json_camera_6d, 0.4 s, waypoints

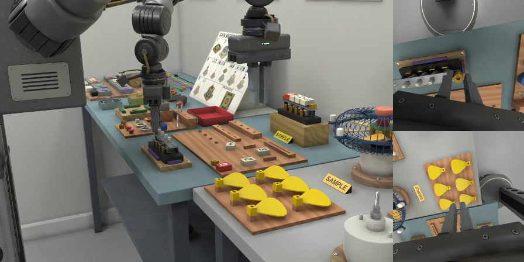R 122 -65 920, 3 96 28, -93 13 -34, 8. L -112 -14 1301, 3 96 28, 2 -28 96, 24. Base. Camera 1274, -3 -96 -28
{"right": {"position": [0.122, -0.065, 0.920], "rotation": [0.366, 0.252, -0.896, -0.930, 0.133, -0.343], "gripper": 0.008}, "left": {"position": [-0.112, -0.014, 1.301], "rotation": [-0.999, 0.021, 0.031, 0.024, -0.284, 0.958], "gripper": 0.024}, "base": [0.000, 0.000, 0.000]}

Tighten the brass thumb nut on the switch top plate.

{"right": {"position": [0.122, -0.065, 0.920], "rotation": [0.366, 0.252, -0.896, -0.930, 0.133, -0.343], "gripper": 0.009}, "left": {"position": [-0.112, -0.025, 1.298], "rotation": [-0.976, 0.087, -0.199, -0.215, -0.270, 0.938], "gripper": 0.024}, "base": [0.000, 0.000, 0.000]}
